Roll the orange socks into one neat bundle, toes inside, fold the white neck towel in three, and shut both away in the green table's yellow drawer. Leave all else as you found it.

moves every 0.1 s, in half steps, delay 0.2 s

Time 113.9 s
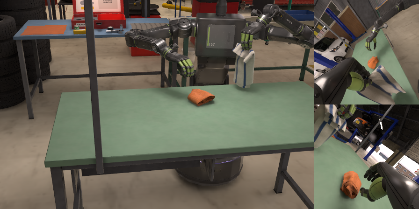C526 R537655658536587466563450440030t515524624i521570625m504569625r487570622l472572609e461631751 L611622678488599494588514545000t516463625i522448626m503449625r488453621l472451609e702616704

B482437466
L498498501500502500500 B481436465
B480436465
B481438466
L505498504 B482440467
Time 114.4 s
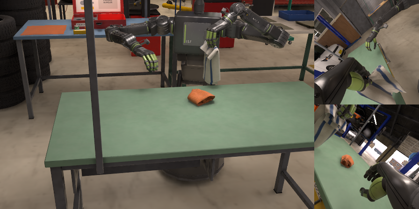C526 R491655679531587461555450433030t515524624i521570625m504569625r487570622l472572609e428631780 L567622689487599495593514533000t516463625i522448626m503449625r488453621l472451609e661616704

B483443469
B484447471
B487454475
B489461478
B491468483
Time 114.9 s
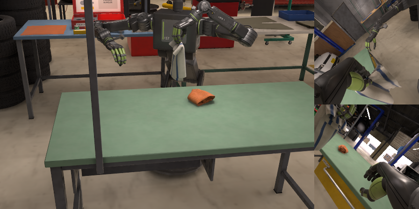C526 R449655705527587458547450427030t515524624i521570625m504569625r487570622l472572609e399631812 L526622706487599497597514521000t517463625i522448626m503449625r488453621l472451609e621616709

B493476487
B496485492
B498494496
hold
hold
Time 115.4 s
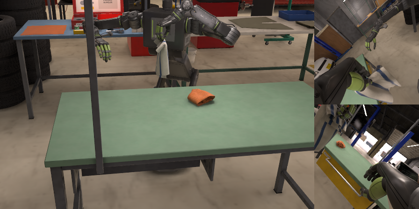C526 R429655719524587456542450424030t515524624i521570625m504569625r487570622l472572609e386631829 L506622716486599498598514515000t517463625i522448626m503449625r488453621l472451609e602617713

hold
hold
hold
hold
hold
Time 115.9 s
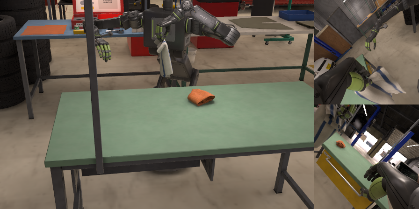C526 R430655719524587456542450424030t515524624i521570625m504569625r487570622l472572609e386631830 L507622716486599498598514515000t517463625i522448626m503449625r488453621l472451609e601616713

hold
hold
hold
hold
hold
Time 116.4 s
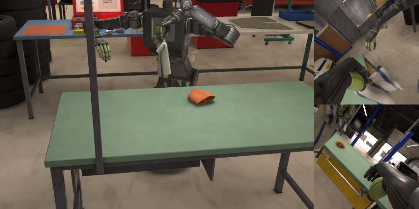C526 R429655719524587456542450424030t515524624i521570625m504569625r487570622l472572609e386631830 L506622716486599498598514515000t517463625i522448626m503449625r488453621l472451609e601616713

hold
hold
hold
hold
hold
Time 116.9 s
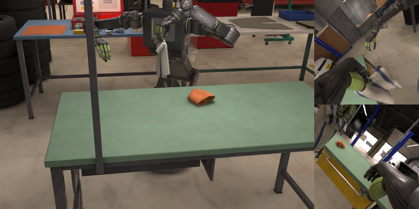C526 R429655719524587456542450424030t515524624i521570625m504569625r487570622l472572609e386631830 L506622716486599498598514515000t517463625i522448626m503449625r488453621l472451609e601616713

R504518495491504496500
R505538490482506494500
R507550489480508494500
R506550487479508492500
R509550488478508490500
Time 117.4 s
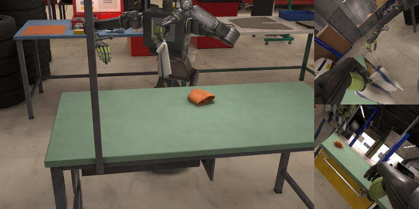C526 R430659718525583451539445426030t515524624i521570625m504569625r487570622l472572609e386633831 L506622716486599498598514515000t517463625i522448626m503449625r488453621l472451609e601616713

R508550486479508492500
R509550485479508492500
R508552486479508492500
R507554489479508492500
R506558487476510491500e616640505
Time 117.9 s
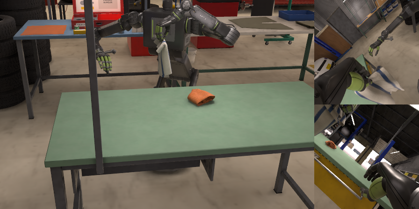C526 R432672713527569433528428437030t515524624i521570625m504569625r487570622l472572609e392651832 L506622716486599498598514515000t517463625i522448626m503449625r488453621l472451609e601616713

R506564482474512492500e635628494
R508568479473512491500e644608479
R510568470470512490500e650588454
R512568459465512489500e649566429
R515556453466512491500e619538412
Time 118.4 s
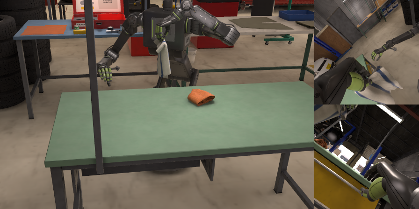C526 R433688708525550417516414452030t515524624i521570625m504569625r487570622l472572609e424687832 L507622716486599498598514515000t517463625i522448626m503449625r488453621l472451609e601616713

R515538448470510493500e578514409
R510524456476506496500
R508516467485504498500
R503506482493502500500
R501500494
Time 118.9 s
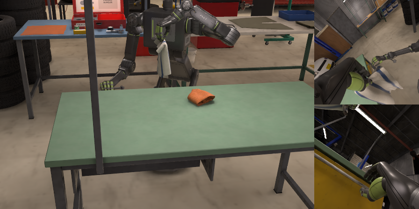C526 R436700697520524405505403476030t515524624i521570625m504569625r487570622l472572609e451696811 L507622716486599498598514515000t517463625i522448626m503449625r488453621l472451609e601616713

R499498503500500500500
hold
R500500500
R502498492
R503496482
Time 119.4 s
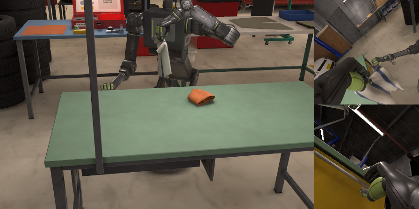C526 R436701693519519404504402481030t515524624i521570625m504569625r487570622l472572609e453695807 L507622716486599498598514515000t517463625i522448626m503449625r488453621l472451609e601616713

R506498468
R509498457
R507496458
R504496469
R502498480
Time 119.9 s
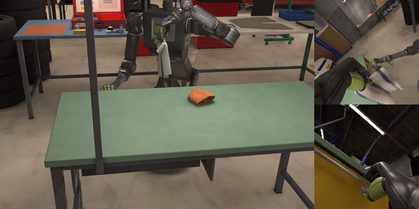C526 R438702688519519404504402481030t515524624i521570625m504569625r487570622l472572609e453693800 L507622716486599498598514515000t517463625i522448626m503449625r488453621l472451609e601616713

R502498487
R500496493
hold
R500498500
hold
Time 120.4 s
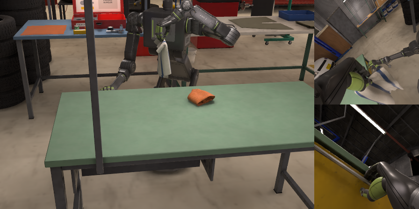C526 R439701680519519404504402481030t515524624i521570625m504569625r487570622l472572609e452691794 L507622716486599498598514515000t517463625i522448626m503449625r488453621l472451609e601616713

Rm500501501
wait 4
R502498499t500504500i500496500m500495500r500494500l500495500
hold
Rm500495500r500494500l500495500
R500498500t500503500i500496500m500495500r500494499l500495500
Rt500503500m500495500r500494500l500495500
Rt500503500i500496500m500495500r500494500l500495500
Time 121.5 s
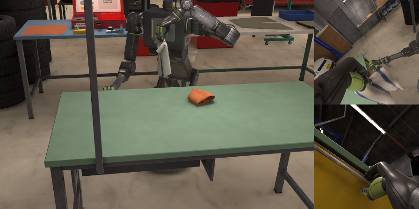C526 R439702680519519404504402481022t515528624i521566625m504564625r487563622l472566609e452691793 L507622716486599498598514515000t517463625i522448626m503449625r488453621l472451609e601616713

Rt500503500i500496500m500495500r500495500l500495500
Rt500504500i500496500m500495500r500494500l500495500
R498498501i500496500m500495500r500494500l500495500
Rt499504500i500496500m500494500l501495500
Rt499504500i500496500m500495500
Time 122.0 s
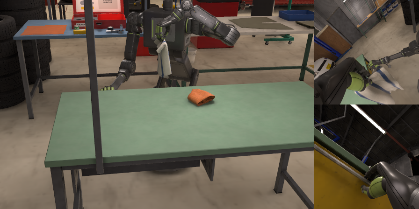C526 R439701680519519404504402481010t516533624i521560625m504556626r487555622l472558609e452691793 L507622716486599498598514515000t517463625i522448626m503449625r488453621l472451609e601616713

R498498504t500504500i500496500l501500500
R497500511t500504500i500496500
R497500521t500504500i500495500
R495498541502500499500t500505500
R491498565503502501500t501513495i500493497m501495497r501494497l500499499e499522571
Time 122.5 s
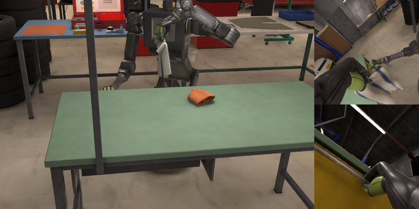C526 R438701681519519404504402481000t515538624i521555625m504551626r487553623l473557610e452691794 L507622716486599498598514515000t517463625i522448626m503449625r488453621l472451609e601616713

R485502589504502500500t504527487i499484492m501486492r502489495l500498499e497526594
R483506602507500500500t505536480i498478489m501482491
R484498595506500501500t505530483i498481491m501491495r501497499
R485498589506500501500
R487498588507500500500t505525486i497481491
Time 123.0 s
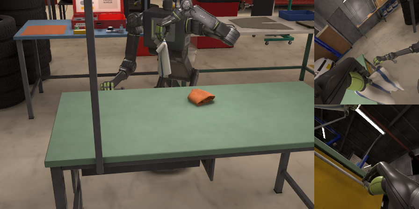C526 R436701698519523404504403478000t515547621i522553625m503547623r488547620l473555609e452696813 L507622716486599498598514515000t517463625i522448626m503449625r488453621l472451609e601616713

R487498588507500500500e494494589
R486498591506500501500
R486498591506500501500t503521488i497481492m499495497r500501500
R486498591506500501500t501513492i497487494m499497498r500502500
R485498589506498501500t500505496i499491497m499499500r500503501l500501500e497476579
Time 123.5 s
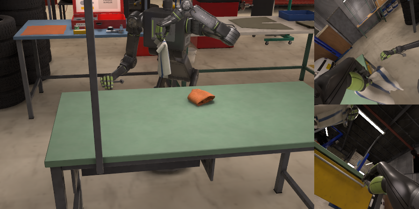C526 R431701725518530406506405470000t516550621i523554626m505547624r488546620l473555609e452696837 L507622716486599498598514515000t517463625i522448626m503449625r488453621l472451609e601616713

R487498588507498500500t500497499i502495498m500502501r499503501e500472575
R487498586507500500500t499492501i501499500m500504502r499503501l500501501e519476561
R489498570506500501500l500501501e523482545
R493498549m499504502r500501501
R495498526
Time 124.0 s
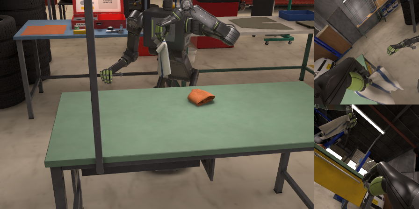C526 R427701749518536409507407464000t515546620i522554626m504547624r487550621l473556609e454690857 L507622716486599498598514515000t517463625i522448626m503449625r488453621l472451609e601616713

R498500508500500500500l500499500
Rt500494502i500498500l500496500
Rt500495502
Rt500497502i499498500m501501500
hold
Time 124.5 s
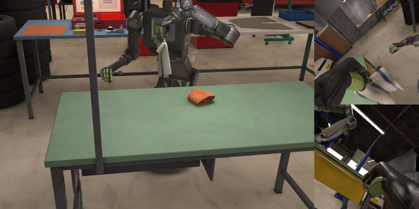C526 R427701753518537409507407463000t514539622i522553626m503550625r488551622l473555610e455688862 L507622716486599498598514515000t517463625i522448626m503449625r488453621l472451609e601616713

R499500498t500501501m501500500
Rt501503501i500499500
R499500498
Rt501505500
Rt501509497i499494498m500498499
Rt503522490i498487494m500494497
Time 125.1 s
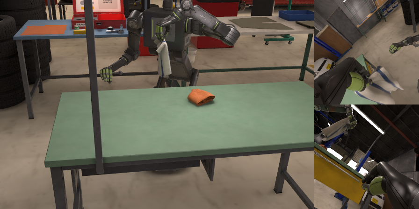C526 R426701753518537409507407463000t515539625i521551626m504550625r488551622l473553610e455688861 L507622716486599498598514515000t517463625i522448626m503449625r488453621l472451609e601616713

Rt504530485i498483492m501492496
Rt504524488i499485493m501494496
Rt502511495i500494498m500496498
Rt509515493i502502501m499499500
Rt528523488i505525504m498519506r499510503l498503500
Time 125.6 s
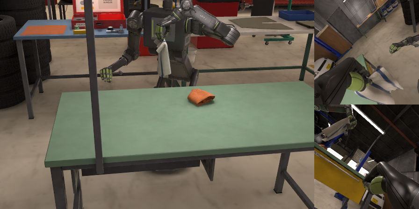C526 R426701753518537409507407463000t513545623i517552626m505550625r488551622l473553610e455688861 L507622716486599498598514515000t517463625i522448626m503449625r488453621l472451609e601616713

Rt540532478i504559495m496559506r496539504l491519502
Rt539538467i506581471m500588489r495575491l484542495
Rt519537462i505567466m502583472r496578477l487557483
Rt505528470i503536474m504543477r499555472l493547478
Rt499517481i501510491m502516487r501517488l498522487
